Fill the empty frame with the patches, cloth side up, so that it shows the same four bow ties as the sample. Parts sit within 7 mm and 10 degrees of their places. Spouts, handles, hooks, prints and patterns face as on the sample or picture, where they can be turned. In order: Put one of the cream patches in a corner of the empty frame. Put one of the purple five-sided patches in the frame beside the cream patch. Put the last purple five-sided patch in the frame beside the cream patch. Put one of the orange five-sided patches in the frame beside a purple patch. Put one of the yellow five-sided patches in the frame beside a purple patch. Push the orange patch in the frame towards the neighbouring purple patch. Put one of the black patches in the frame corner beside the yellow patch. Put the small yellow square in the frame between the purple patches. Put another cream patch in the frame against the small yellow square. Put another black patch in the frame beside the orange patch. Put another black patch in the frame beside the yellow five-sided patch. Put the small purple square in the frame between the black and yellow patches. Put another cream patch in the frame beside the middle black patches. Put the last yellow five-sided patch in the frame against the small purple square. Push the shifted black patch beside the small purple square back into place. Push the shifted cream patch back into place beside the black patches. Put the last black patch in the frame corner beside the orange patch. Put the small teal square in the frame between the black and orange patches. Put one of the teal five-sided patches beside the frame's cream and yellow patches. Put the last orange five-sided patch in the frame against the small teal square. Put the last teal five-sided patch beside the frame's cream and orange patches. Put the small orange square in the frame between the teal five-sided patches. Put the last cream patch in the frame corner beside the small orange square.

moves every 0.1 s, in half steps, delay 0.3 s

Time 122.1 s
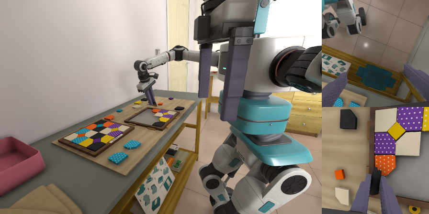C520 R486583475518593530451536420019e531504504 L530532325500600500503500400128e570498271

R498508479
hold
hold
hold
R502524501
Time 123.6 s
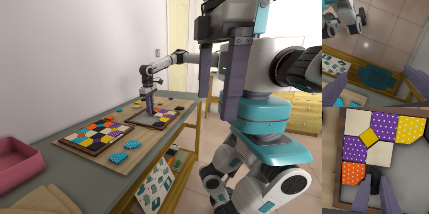C520 R485593466504600507454508412019e535510511 L530532325500600500503500400128e570498271

R500500500500500500540
R500500500500500500540
R500500500500500500528
hold
R500498500
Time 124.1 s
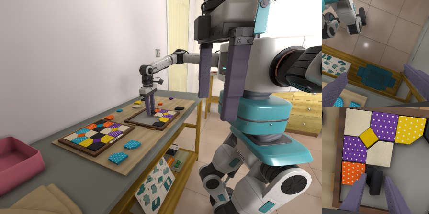C520 R485593466504600508453509412068e535510511 L530532325500600500503500400128e570498271

R498488496492500504500
R496478492484500508500
R498482496488500506500
hold
hold
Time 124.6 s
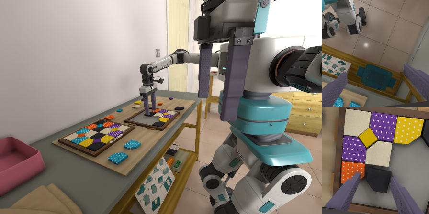C520 R484590465501600502453502412068e538510514 L530532325500600500503500400128e570498271

hold
R511498523509500494500
R520496544517500490500
R519504543519500491500
R514516529515500493500
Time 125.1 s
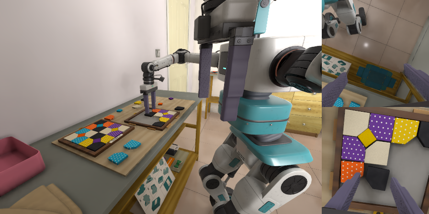C520 R485589467502600503453503412068e539509515 L530532325500600500503500400128e570498271

R507518515
R504512505
R505506503500498500500
R509504504501496498500
R511504505501494498500
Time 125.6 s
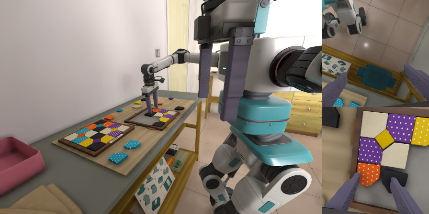C520 R488592474507599513454514412068e538510515 L530532325500600500503500400128e570498271

R513504506501494498500e505492503
R511504505501494498500e505492503
R508504503
R505500503501498498500
R503498502
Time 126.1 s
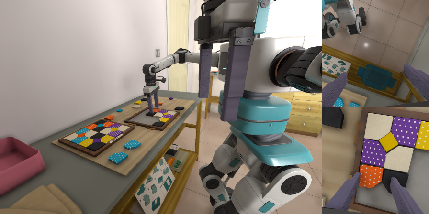C520 R490592475506599513458514410068e540508516 L530532325500600500503500400128e570499271

R500492497497500500500
R497484490495500504500
R493482483492500504500
R489486477490500503500
R492492484493500503500
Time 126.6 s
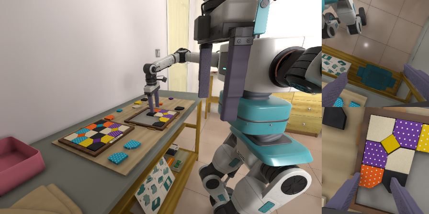C520 R491590474505599511458512410068e541508517 L530532325500600500503500400128e570498271

hold
hold
hold
R511492505499500502478
R528482512496502502500
R551480521492504504500
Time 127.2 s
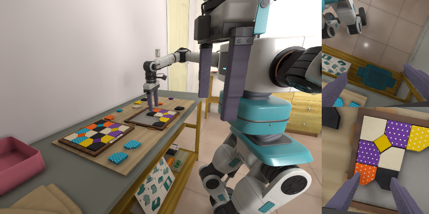C520 R489588471503600507458507409068e541508517 L530532325500600500503500400128e570498271

R571484531489506505500
R585490536488508504500
R593496539487508505500
R596500541487508505500
R596506541487508505500
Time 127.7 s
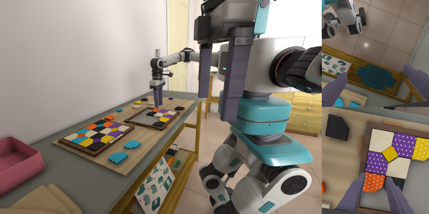C520 R502584476499600500455500411046e559510530 L530532325500600500503500400128e570498271

R589512536489508505500
R578516531489508505500
R557520523493506503500
R537522517496502502500
R517514507
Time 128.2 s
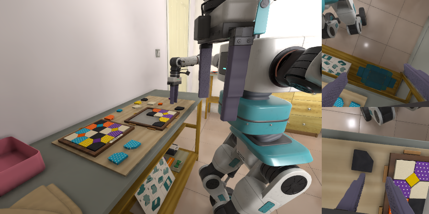C520 R527585487492599488449486415046e596520539 L530532325500600500503500400128e570498271

hold
hold
R500508503500502497500
R502518504
R503524502501502498500
